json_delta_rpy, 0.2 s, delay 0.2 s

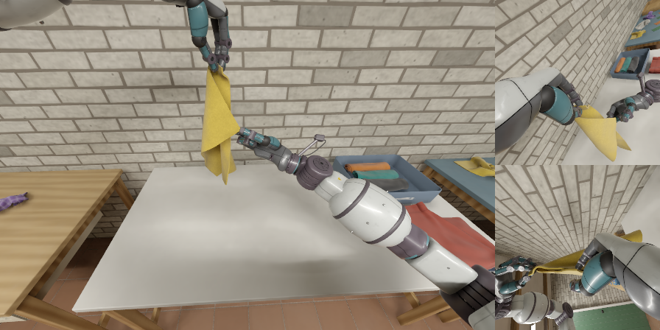R 632 18 1267, -23 75 62, 78 52 -35, 14, tips 21 34 154, 23 82 155, 9 54 93. L 669 78 1432, 12 -8 -99, -80 58 -14, 0, tips 21 -54 150, 30 -70 154, 6 -68 152. Base. Head 0 38. Camera 174 0 1503, 79 0 -62, 0 -100 0

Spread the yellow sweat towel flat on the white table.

{"right": {"position": {"x": 6.7, "y": -2.6, "z": -1.5}, "grip": 0.14}}
